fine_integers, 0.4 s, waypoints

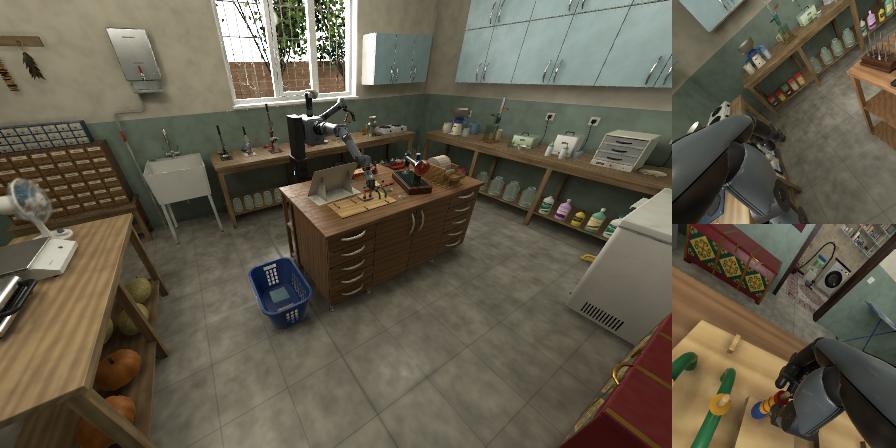R 112 -912 105, 0 1 -100, -27 -96 -1, 18, tips 17 31 122, 25 66 124, 6 64 123, -13 41 66. L 618 173 410, 0 0 -100, -100 0 0, 96, tips 17 13 122, 29 -106 123, 6 -107 125, -18 -107 121. Base. Camera -999 -2328 895, 41 74 -53, 87 -50 -2
11232,-91166,10511,-31051,4195,-46,1778,1727,3056,12180,2528,6618,12382,560,6350,12315,-1318,4087,6596,61802,17346,41028,22207,-22214,-8,9600,1686,1265,12195,2906,-10598,12349,560,-10690,12459,-1799,-10702,12099,0,0,0

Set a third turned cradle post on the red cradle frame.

11220,-91128,8561,-31076,4207,-62,2350,1647,2597,12408,2512,6629,12438,560,6665,12461,-1315,4040,6631,61805,17387,41015,22208,-22213,-5,9600,1684,1263,12196,2906,-10598,12349,560,-10690,12459,-1799,-10703,12099,-2,-1,-6
